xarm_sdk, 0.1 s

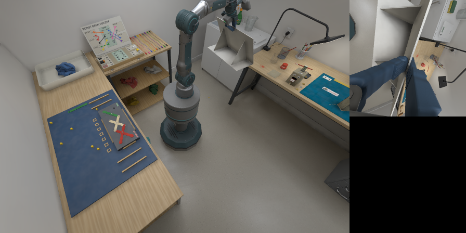R 520 77 1193, 49 1 -87, 87 0 49, 2. Base. Camera -469 -783 1778, 25 50 -83, 88 -48 -2
arm.set_servo_cartesian([520.1, 76.9, 1193.2, 150.4, -0.4, 90.3])
arm.set_gripper_position(22)
base.move(0.0, 0.0, 0.0)

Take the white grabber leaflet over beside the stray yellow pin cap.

arm.set_servo_cartesian([520.0, 76.8, 1193.9, 150.2, -0.4, 90.3])
arm.set_gripper_position(4)
base.move(-0.7, 3.8, 2.9)
